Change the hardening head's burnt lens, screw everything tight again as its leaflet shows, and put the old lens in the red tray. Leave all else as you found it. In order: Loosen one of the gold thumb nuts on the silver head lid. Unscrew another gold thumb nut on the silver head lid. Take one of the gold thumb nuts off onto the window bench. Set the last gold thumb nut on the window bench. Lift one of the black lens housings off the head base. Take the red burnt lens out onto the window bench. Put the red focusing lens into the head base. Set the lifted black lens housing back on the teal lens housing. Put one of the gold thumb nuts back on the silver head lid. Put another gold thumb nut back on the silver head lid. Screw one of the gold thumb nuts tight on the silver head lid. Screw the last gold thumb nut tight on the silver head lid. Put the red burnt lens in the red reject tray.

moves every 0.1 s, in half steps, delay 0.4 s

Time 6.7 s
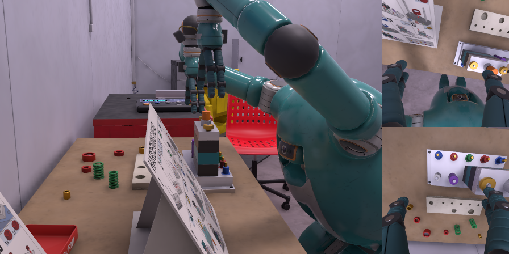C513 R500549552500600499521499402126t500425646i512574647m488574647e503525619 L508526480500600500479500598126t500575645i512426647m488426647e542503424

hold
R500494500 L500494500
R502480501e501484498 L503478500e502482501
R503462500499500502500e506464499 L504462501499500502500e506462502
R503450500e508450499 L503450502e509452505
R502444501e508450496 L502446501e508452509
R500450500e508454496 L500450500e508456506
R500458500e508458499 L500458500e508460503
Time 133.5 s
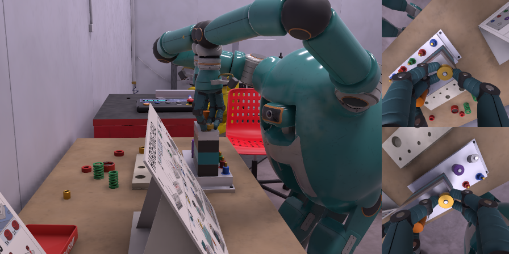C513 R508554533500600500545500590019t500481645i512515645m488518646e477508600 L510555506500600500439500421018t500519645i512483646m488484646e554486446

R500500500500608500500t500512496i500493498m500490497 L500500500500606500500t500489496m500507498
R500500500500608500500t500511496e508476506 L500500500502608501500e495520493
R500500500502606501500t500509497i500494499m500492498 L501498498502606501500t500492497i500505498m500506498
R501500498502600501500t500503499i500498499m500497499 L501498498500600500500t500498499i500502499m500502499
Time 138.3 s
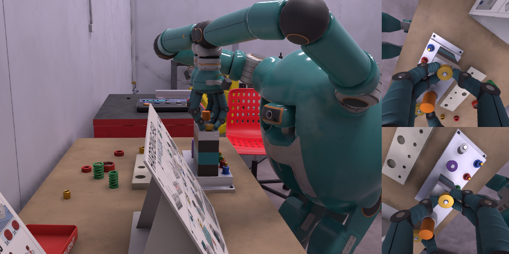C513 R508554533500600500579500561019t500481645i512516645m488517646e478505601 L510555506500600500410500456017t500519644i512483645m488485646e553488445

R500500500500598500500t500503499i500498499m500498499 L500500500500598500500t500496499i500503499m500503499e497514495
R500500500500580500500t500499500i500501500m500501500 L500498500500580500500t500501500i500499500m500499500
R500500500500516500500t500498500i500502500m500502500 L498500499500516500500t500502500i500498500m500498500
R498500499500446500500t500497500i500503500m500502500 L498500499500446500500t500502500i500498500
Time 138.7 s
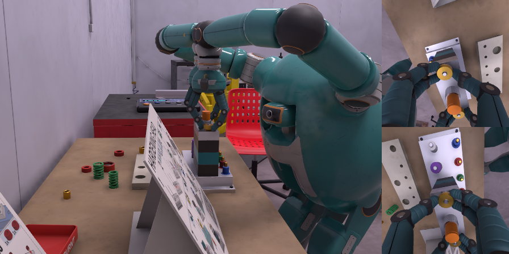C513 R508554533500600500599500484019t500481645i512516646m488518646e479501602 L510555506500600500406500535018t500519645i512483646m488484646e551494444

R498500499500408500500t500498500i500502500m500502500 L498500499500408500500
R500500500500396500500t500499500e494520495 L500500500500396500500
R500500500500394500500t500501500 L500500500500394500500t500499500e508474509
R500500500498394499500t500501500i500502500 L500500500498392499500
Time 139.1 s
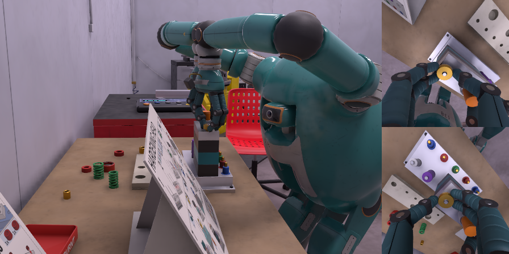C513 R508554533500600500580500440022t500479645i512517646m488519646e480497603 L511555506501600500433500575022t500520645i512481646m488482646e550496443

R500500500498392499500t500499500m500501500 L500500500498392499500
R501500498500394500500t500504500i500498500m500497500e495516493 L500500500500396500500t500501500i500503500m500501500
R501500498500400500500t500505498m500497499 L501500498500400500500t500494498i500505499m500504499
R501500498500420500500t500512496i500491498m500491498 L501500498500418500500t500485495i500510497m500510497
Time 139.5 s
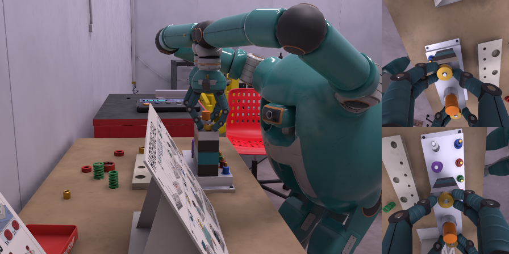C513 R508554533500600500599500510026t500477645i512519646m488521646e479502602 L510555506500600500400500510024t500521645i512480646m488481646e552492444

R500500500500486500500t500518492i500487495m500487495 L500500500500486500500t500479491i500514494m500515494e503492502
R502500501500554500500t500519492i500486495m500487495 L502500501500554500500t500481492i500514495
R502500501500590500500t500519492m500486495 L502500501500590500500i500514495m500514495
R502498501502604501500e507472508 L502498501500604500500t500482493
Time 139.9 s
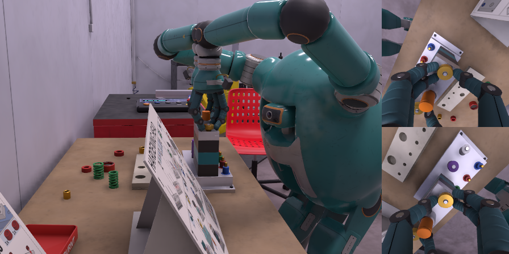C513 R508554533500600500562500578023t500479645i512519646m488519646e477507601 L510555506500600500423500436022t500521645i512482646m488482646e553487446

R502498501502608501500 L502498501500608500500t500483493m500513496
R502498501499608502500 L502500501502608501500i500513496m500512496e492518497
R502498501499606502500 L500500500502606501500t500484494i500512496
R502500501500606500500t500514495i500491497m500490497 L500500500500606500500t500488496i500509497m500509497
